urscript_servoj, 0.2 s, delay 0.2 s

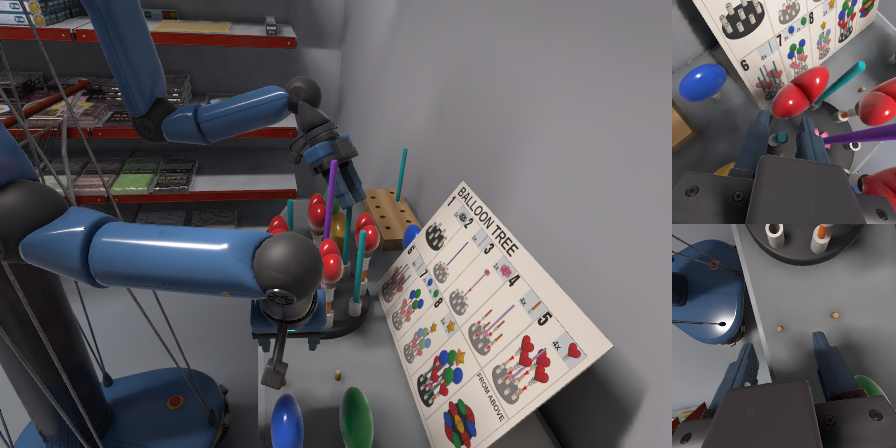R joints 1 18 78 22 -102 -103, 527 -140 140, -10 37 -92, 97 26 0, 58. L joints 4 4 107 22 -77 -33, 573 165 228, 55 -33 -77, -52 -86 0, 30. Torso joints 837. Base. Camera 644 -562 622, -12 84 -53, 98 17 6
servoj([0.0165, 0.3206, 1.3577, 0.3913, -1.7771, -1.7892]) # right
rq_move(98) # right
servoj([0.0612, 0.0643, 1.8667, 0.3820, -1.3441, -0.5782]) # left
rq_move(173) # left
set_torso([0.837])
set_base([0.000, 0.000, 0.0000])

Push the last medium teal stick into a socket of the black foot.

servoj([0.0159, 0.3216, 1.3564, 0.3911, -1.7766, -1.7889]) # right
servoj([0.0958, 0.0920, 1.9244, 0.3924, -1.4340, -0.5709]) # left
